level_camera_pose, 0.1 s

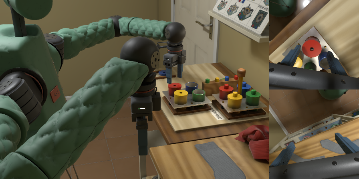R 2 479 756, 0 100 0, -1 0 100, 110. L 155 637 1478, 0 100 -1, 64 1 77, 72. Base. Camera 1603, -1 42 91, 100 4 0
R500620439500600500499500600110 L539659620500600499564501577072 B500500500

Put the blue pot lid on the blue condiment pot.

L538657631499600499570501572080
